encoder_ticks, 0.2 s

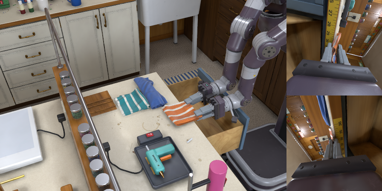R joints -24 76 47 52 19 -77 -91, 579 -39 808, 99 8 -14, -14 -1 -99, 4. L joints -23 77 44 56 21 -79 -91, 579 55 807, 99 -4 -14, 14 0 99, 20. Torso joints 762. Base. Camera 1129 924 1780, -25 -72 -64, -93 36 -4
1776,2913,2583,2642,2270,1167,1010,4,1787,2926,2550,2681,2285,1149,1012,20,762,0,0,2048

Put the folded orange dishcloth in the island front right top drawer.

1776,2913,2583,2642,2270,1167,1010,0,1789,2929,2545,2676,2284,1154,1011,20,762,0,0,2048
